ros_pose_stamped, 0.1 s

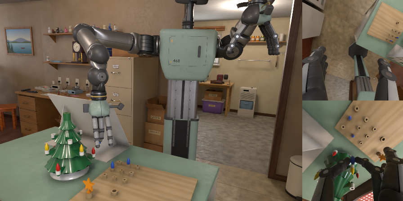R 545 -349 161, 4 2 -100, 87 49 4, 9, tips 0 -14 145, 23 82 143, 0 12 146, -23 84 143. L 510 195 502, 0 0 -100, 0 -100 0, 126, tips 0 76 145, 23 -74 147, 0 -74 147, -23 -74 147. Base. Camera 1304 -83 471, -98 -9 -20, -9 100 2
right_pose: {position: {x: 0.5451, y: -0.3485, z: 0.1608}, orientation: {x: 0.507, y: 0.862, z: 0.018, w: 0.014}}
right_gripper: {position: 0.0088}
right_thumb: {thumb_x: 0.0000, thumb_y: -0.0141, thumb_z: 0.1447}
right_index: {index_x: 0.0230, index_y: 0.0820, index_z: 0.1434}
right_middle: {middle_x: 0.0000, middle_y: 0.0124, middle_z: 0.1464}
right_ring: {ring_x: -0.0230, ring_y: 0.0840, ring_z: 0.1431}
left_pose: {position: {x: 0.5103, y: 0.1946, z: 0.5016}, orientation: {x: -1.000, y: 0.000, z: 0.001, w: 0.000}}
left_gripper: {position: 0.1261}
left_thumb: {thumb_x: 0.0000, thumb_y: 0.0757, thumb_z: 0.1449}
left_index: {index_x: 0.0230, index_y: -0.0740, index_z: 0.1466}
left_middle: {middle_x: 0.0000, middle_y: -0.0740, middle_z: 0.1466}
left_ring: {ring_x: -0.0230, ring_y: -0.0740, ring_z: 0.1466}
base: {forward: 0.0000, left: 0.0000, turn_left: 0.000}

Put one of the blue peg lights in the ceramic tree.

right_pose: {position: {x: 0.5188, y: -0.3968, z: 0.1902}, orientation: {x: 0.386, y: 0.922, z: 0.016, w: 0.009}}
right_gripper: {position: 0.0000}
right_thumb: {thumb_x: 0.0000, thumb_y: -0.0061, thumb_z: 0.1414}
right_index: {index_x: 0.0230, index_y: 0.0798, index_z: 0.1445}
right_middle: {middle_x: 0.0000, middle_y: -0.0003, middle_z: 0.1405}
right_ring: {ring_x: -0.0230, ring_y: 0.0893, ring_z: 0.1394}
left_pose: {position: {x: 0.5105, y: 0.1950, z: 0.5015}, orientation: {x: -1.000, y: 0.000, z: 0.001, w: 0.000}}
base: {forward: 0.0001, left: 0.0000, turn_left: 0.000}
